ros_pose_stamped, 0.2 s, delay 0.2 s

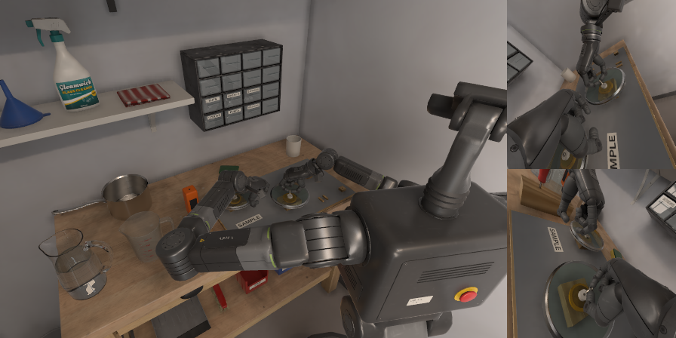R 522 142 70, 5 13 -99, 39 91 14, 0, tips 17 35 106, 19 56 108, 6 44 71, -10 40 64, -22 39 57. L 454 275 104, 12 -13 -98, -70 69 -18, 16, tips 17 -25 106, 17 -69 108, 6 -43 74, -10 -40 66, -21 -39 60. Base. Camera -356 409 836, 81 -11 -58, -14 -99 -1
right_pose: {position: {x: 0.5222, y: 0.1420, z: 0.0702}, orientation: {x: 0.199, y: 0.978, z: 0.069, w: 0.013}}
right_gripper: {position: 0.0000}
right_thumb: {thumb_x: 0.0172, thumb_y: 0.0349, thumb_z: 0.1063}
right_index: {index_x: 0.0186, index_y: 0.0558, index_z: 0.1078}
right_middle: {middle_x: 0.0062, middle_y: 0.0436, middle_z: 0.0715}
right_ring: {ring_x: -0.0097, ring_y: 0.0401, ring_z: 0.0637}
right_little: {little_x: -0.0217, little_y: 0.0390, little_z: 0.0573}
left_pose: {position: {x: 0.4540, y: 0.2755, z: 0.1036}, orientation: {x: -0.382, y: 0.920, z: -0.082, w: 0.033}}
left_gripper: {position: 0.0164}
left_thumb: {thumb_x: 0.0166, thumb_y: -0.0249, thumb_z: 0.1064}
left_index: {index_x: 0.0170, index_y: -0.0690, index_z: 0.1079}
left_middle: {middle_x: 0.0063, middle_y: -0.0435, middle_z: 0.0738}
left_ring: {ring_x: -0.0097, ring_y: -0.0404, ring_z: 0.0659}
left_little: {little_x: -0.0213, little_y: -0.0390, little_z: 0.0598}
base: {forward: 0.0000, left: 0.0000, turn_left: 0.000}

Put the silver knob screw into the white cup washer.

right_pose: {position: {x: 0.5240, y: 0.1400, z: 0.0651}, orientation: {x: 0.199, y: 0.974, z: 0.107, w: 0.004}}
right_thumb: {thumb_x: 0.0172, thumb_y: 0.0357, thumb_z: 0.1059}
right_index: {index_x: 0.0184, index_y: 0.0550, index_z: 0.1074}
right_middle: {middle_x: 0.0062, middle_y: 0.0436, middle_z: 0.0713}
right_little: {little_x: -0.0213, little_y: 0.0390, little_z: 0.0580}
left_pose: {position: {x: 0.4539, y: 0.2754, z: 0.1036}, orientation: {x: -0.382, y: 0.920, z: -0.082, w: 0.033}}
left_gripper: {position: 0.0162}
left_thumb: {thumb_x: 0.0165, thumb_y: -0.0250, thumb_z: 0.1064}
left_index: {index_x: 0.0168, index_y: -0.0690, index_z: 0.1078}
left_middle: {middle_x: 0.0063, middle_y: -0.0435, middle_z: 0.0740}
left_ring: {ring_x: -0.0097, ring_y: -0.0405, ring_z: 0.0653}
left_little: {little_x: -0.0205, little_y: -0.0389, little_z: 0.0592}
base: {forward: -0.0001, left: -0.0001, turn_left: 0.000}
